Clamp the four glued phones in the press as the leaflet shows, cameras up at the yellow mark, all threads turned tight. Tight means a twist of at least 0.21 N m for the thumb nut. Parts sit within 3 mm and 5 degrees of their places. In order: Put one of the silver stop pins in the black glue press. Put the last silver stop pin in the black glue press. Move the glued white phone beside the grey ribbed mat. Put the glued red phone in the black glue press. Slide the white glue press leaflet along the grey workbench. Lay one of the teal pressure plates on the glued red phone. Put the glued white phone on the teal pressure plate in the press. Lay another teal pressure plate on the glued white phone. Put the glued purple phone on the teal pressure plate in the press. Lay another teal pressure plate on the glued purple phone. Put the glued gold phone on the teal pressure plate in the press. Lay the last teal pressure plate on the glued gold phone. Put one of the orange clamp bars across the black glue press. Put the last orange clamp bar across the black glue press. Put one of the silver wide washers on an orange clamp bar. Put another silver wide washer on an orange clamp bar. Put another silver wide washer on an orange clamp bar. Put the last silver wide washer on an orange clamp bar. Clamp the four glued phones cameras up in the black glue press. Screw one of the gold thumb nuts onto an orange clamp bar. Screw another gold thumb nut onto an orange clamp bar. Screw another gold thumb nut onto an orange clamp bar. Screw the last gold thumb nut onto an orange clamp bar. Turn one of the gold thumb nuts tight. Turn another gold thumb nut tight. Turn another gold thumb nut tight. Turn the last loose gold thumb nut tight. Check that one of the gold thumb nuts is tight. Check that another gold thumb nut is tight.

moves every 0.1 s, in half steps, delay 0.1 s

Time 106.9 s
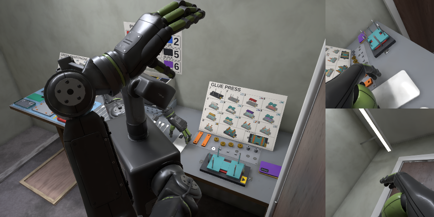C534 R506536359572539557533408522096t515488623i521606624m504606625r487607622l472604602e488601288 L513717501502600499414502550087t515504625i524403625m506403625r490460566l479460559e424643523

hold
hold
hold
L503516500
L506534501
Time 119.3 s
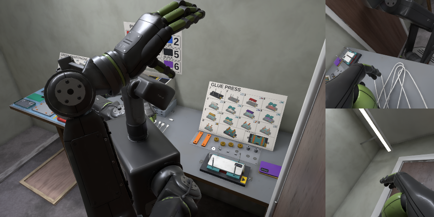C534 R506536359572539557533408522096t515488623i521606624m504606625r487607622l472604602e488601288 L462706522502600499446502584088t515505624i524402625m506401625r490460566l478461560e393648501

L395512574501468502500e472506463
L394514576501468502500e481502474
L394514576501468502500e490506485
L395512574501468502500
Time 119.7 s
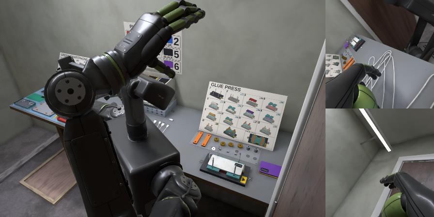C534 R506536359572539557533408522096t515488623i521606624m504606625r487607622l472604602e488601288 L438709538502600499427502568088t515505624i524402625m506401625r490460566l478461560e388649495

L402512569501470502500
L412510563501472502500
L436506551501478502500
L459502535500486503500
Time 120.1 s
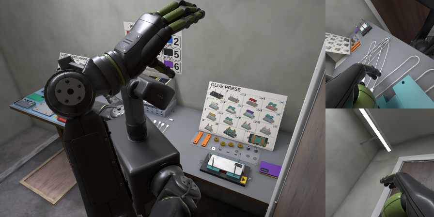C534 R506536359572539557533408522096t515488623i521606624m504606625r487607622l472604602e488601288 L417712552502600499414503551088t515505624i524402625m506401625r490460566l478461560e390650498

L481500518
L498498507
hold
hold
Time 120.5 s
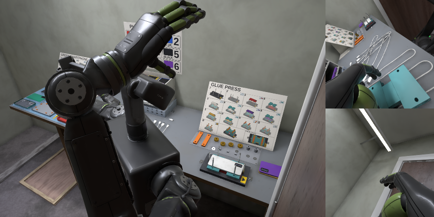C534 R506536359572539557533408522096t515488623i521606624m504606625r487607622l472604602e488601288 L413713555502600499412502547088t515505624i524402625m506401625r490460566l478461560e392650500

L503498500
hold
L502502496t500490500i500505500m500510500
L500510487
L498520486t500496500i500505500m500505500
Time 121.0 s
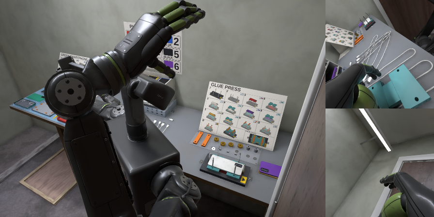C534 R506536359572539557533408522096t515488623i521606624m504606625r487607622l472604602e488601288 L413713555501600499412502547080t515500625i524405625m506406625r490460566l478461560e391650499

L499528490t500497500i500505500m500503500
L502528496i500501500m500501500
L503524497t500490500i500503500m500505499r500500499l501500499
L503516500t500497500i500502500m500502500r499500500l501500500
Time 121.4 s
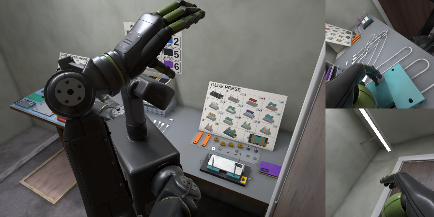C534 R506536359572539557533408522096t515488623i521606624m504606625r487607622l472604602e488601288 L412719553502600499412502547070t515495625i524409625m506411625r490460566l478461560e391652499

Lt500490500i499508500m500506500r500500498l500500498
Lt500504500i500501500m500498501r500500501l500500501
Lm500498500
Lr500500501l500500501
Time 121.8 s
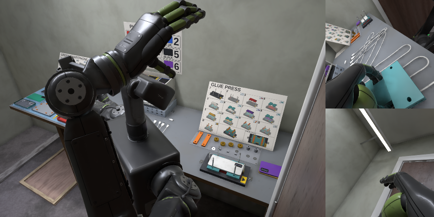C534 R506536359572539557533408522096t515488623i521606624m504606625r487607622l472604602e488601288 L412721553502600499412502547061t515490625i523414625m506414626r490460565l479461559e391652499

hold
L503498497
L506498498
L506498498
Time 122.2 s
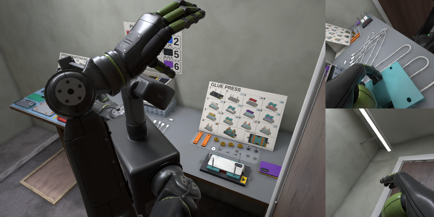C534 R506536359572539557533408522096t515488623i521606624m504606625r487607622l472604602e488601288 L413721553501600499412502547068t515494625i524412625m506412625r490460566l478461560e391652499

hold
hold
Lt500496500i500505500m500505500
hold
Li500505500m500505500
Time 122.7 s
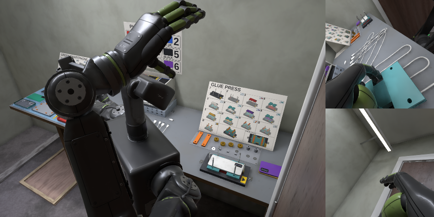C534 R506536359572539557533408522096t515488623i521606624m504606625r487607622l472604602e488601288 L413721553501600499412502547064t515493625i524414625m506414625r490460566l478461560e391652499

Lt500496500i500505500m500505500
Li500505500m500505500
Lt500496500i500505500m500505500
Lt500496500i500505500m500502500
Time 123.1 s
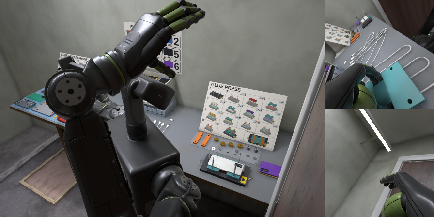C534 R506536359572539557533408522096t515488623i521606624m504606625r487607622l472604602e488601288 L413721553501600499412502547054t515489625i524420625m506420625r490460566l478461560e391652499

Lt500498500i500501500
Lt500494499i500502499m500503499r500500498l501500498
Lr500500497
Lt500493499i499503499l501500497
Li499504500m500504499r500500497
Lt500493500r500500497l500500497
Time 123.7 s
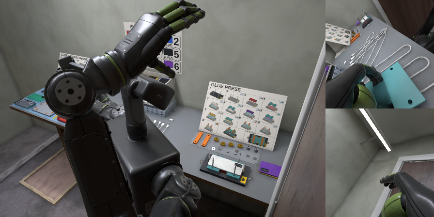C534 R506536359572539557533408522096t515488623i521606624m504606625r487607622l472604602e488601288 L413721553501600499412502547053t515488624i523421625m506421625r490460563l479461557e391652499

Lm500504500r500500497
hold
L504494499i500503500r500499498l500499498
L507474496500502500500
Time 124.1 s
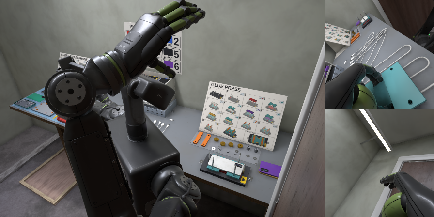C534 R506536359572539557533408522096t515488623i521606624m504606625r487607622l472604602e488601288 L413721553502600499412502547052t515489624i523421625m506421626r490460560l479460554e391652499

L517454489500506500500
L548452467501514502500r499499499l500499499
L580460446501522502500
L601470434500528500500
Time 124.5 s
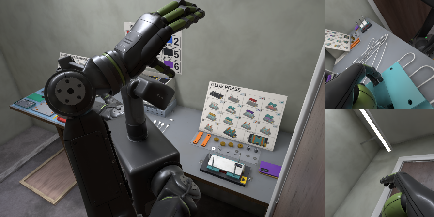C534 R506536359572539557533408522096t515488623i521606624m504606625r487607622l472604602e488601288 L422712546501600500417501556052t515489624i524421625m506421626r490458558l478459553e388649494

L610478429499530498500
L612482428499532498500
L612482428500532500500
L613480426500532500500
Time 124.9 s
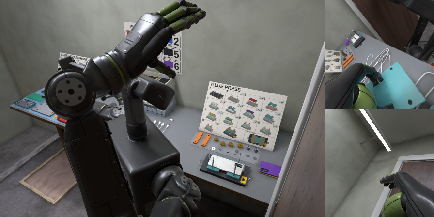C534 R506536359572539557533408522096t515488623i521606624m504606625r487607622l472604602e488601288 L445708531500600500433500574052t515488624i524421625m506421626r490458558l478459553e388647495

L610480426499532498500e528502537
L612482425499532498500e541502549
L612482428499532498500e550494557
L612482428500532500500e565492565
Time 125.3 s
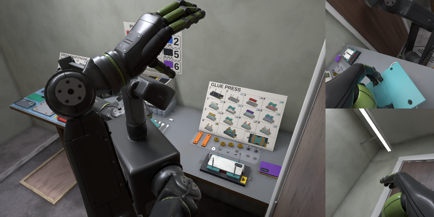C534 R506536359572539557533408522096t515488623i521606624m504606625r487607622l472604602e488601288 L468705515500600500452500588052t515488624i524421625m506421626r490458558l478459553e397647505

L613480426500532500500
L612480428499532498500
L612482428499532498500
L612482428499532498500
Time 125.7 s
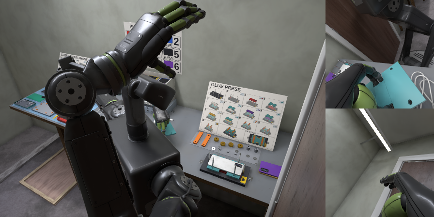C534 R506536359572539557533408522096t515488623i521606624m504606625r487607622l472604602e488601288 L492701499500600500475500597052t515488624i524421625m506421626r490458558l478459553e417644521

L613482426500532500500
L612482428500530500500e650476536
L610482426499530498500e653476521
L612480428500532497500e659476503
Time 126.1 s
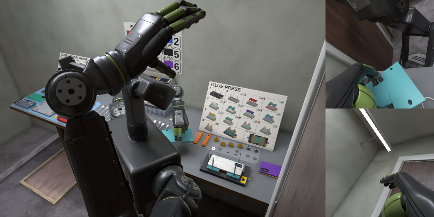C534 R506536359572539557533408522096t515488623i521606624m504606625r487607622l472604602e488601288 L515698484499600500498500600052t515488624i524421625m506421626r490458558l478459553e450639529

L613482426502532499500e659484487
L612482428502532499500e655488470
L609482427499532498500e645488455
L609482427499532498500e643492438
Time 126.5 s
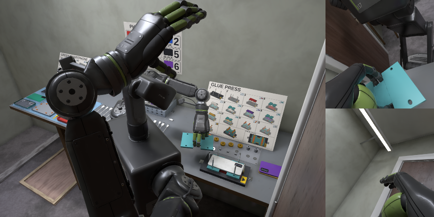C534 R507536359572539557533408522096t515488623i521606624m504606625r487607622l472604602e488601288 L539694468499600500523500597052t515488624i524421625m506421626r490458558l478459553e484636523

L607482429502530499500e633498425
L600484432502528499500e618498417
L588490440502526499500e598502415
L561506457500520497500e570512434
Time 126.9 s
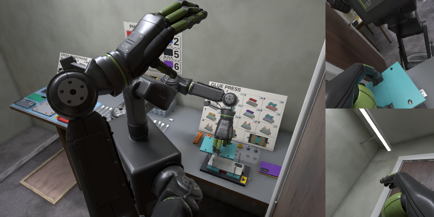C534 R507536358572540557533408522096t515488623i521606624m504606625r487607622l472604602e488601288 L561691453499600500543500590052t515488624i524421625m506421626r490458558l478459553e510636505

L532522479500510497500e534514463
L512516495e514508486
L501504502500500500500
hold
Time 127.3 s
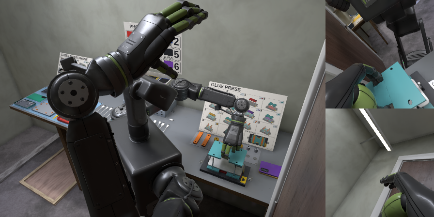C534 R507536359572540557533408522096t515488623i521606624m504606625r487607622l472604602e488601288 L566695450500600500547500588052t515488624i524421625m506421626r490458558l478459553e514638500

hold
hold
hold
L495498504
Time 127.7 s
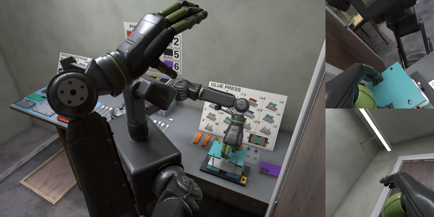C534 R507536358572539557533408522096t515488623i521606624m504606625r487607622l472604602e488601288 L566695450500600500547500588052t515488624i524421625m506421626r490458558l478459553e515638499

hold
L495498504
Lt501493500m499504499
hold
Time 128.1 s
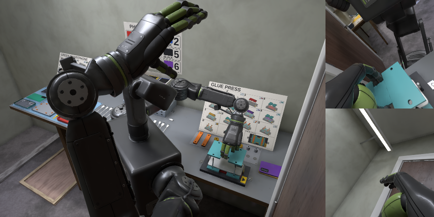C534 R507536358572539557533408522096t515488623i521606624m504606625r487607622l472604602e488601288 L565695450500600500547500588052t515488625i524421625m506421626r490458558l478459553e514638500

hold
L498500501
L500506503499502498500
L499508506
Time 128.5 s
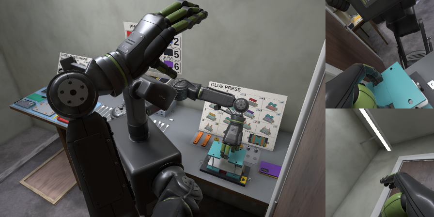C534 R507536358572539557533408522096t515488623i521606624m504606625r487607622l472604602e488601288 L565696450500600500547500588052t516489625i524421625m506421625r490458558l478459553e514639500

L501508507499500498500
L501508507
L501510504499500498500
L501508504
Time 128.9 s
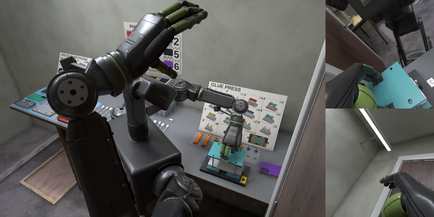C534 R507536358572539557533408522096t515488623i521606624m504606625r487607622l472604602e488601288 L566698451501600499548500588052t516489625i524421625m506421625r490458558l478459553e514640500

L499506506497500500500
L498506504
L498506501
L500506500
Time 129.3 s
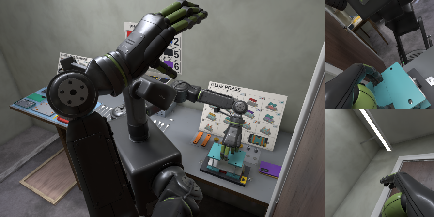C534 R507536358572540557533408522096t515488623i521606624m504606625r487607622l472604602e488601288 L566700452501600498548501588052t516489625i524421625m506421625r490458558l478459553e514642501

L498508501
L498510501
L498508501
hold
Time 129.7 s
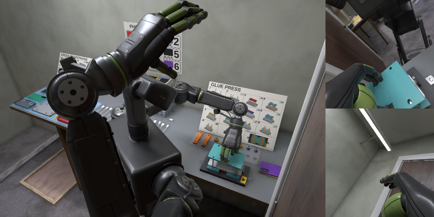C534 R507536358572540557533408522096t515488623i521606624m504606625r487607622l472604602e488601288 L566702452501600498548501588052t516489625i524421625m506421625r490458558l478459553e514643500

Lt499493499m501504499
hold
hold
L498516501
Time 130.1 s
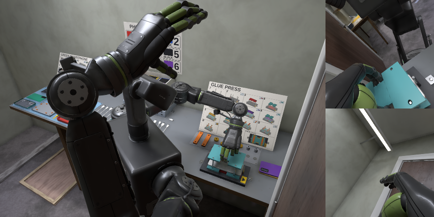C534 R507536358572539557533408522096t515488623i521606624m504606625r487607622l472604602e488601288 L566702452501600498548501588052t515489624i524421625m507421625r490458558l478459553e514643500

L498534501
L498546501e502520496
L498546501e503518495
L498536501
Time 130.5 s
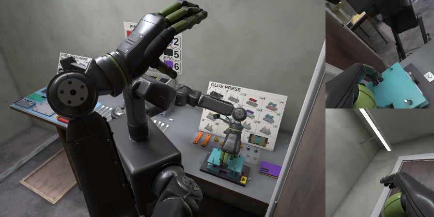C534 R507536358572540557533408522096t515488623i521606624m504606625r487607622l472604602e488601288 L566711452501600498547501588052t515489624i524421625m507422625r490458558l478459553e515647499

L498522501
L498510501
hold
hold
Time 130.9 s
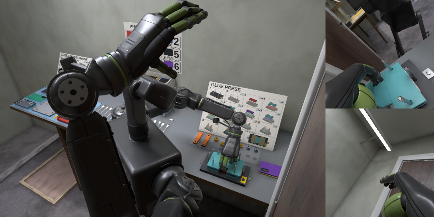C534 R507536358572540557533408522096t515488623i521606624m504606625r487607622l472604602e488601288 L566715452501600498547501588052t515489624i524421625m507422625r490458558l478459553e515649499

hold
L498498501t500496500i500501500m500502500
L498500501t499500500i500501500m500501500
Lt500502500i500498500m500498500
L498494501t500504500i500496500m500496500
L498482501t500510500i500487500m500487500r500500502l500500501
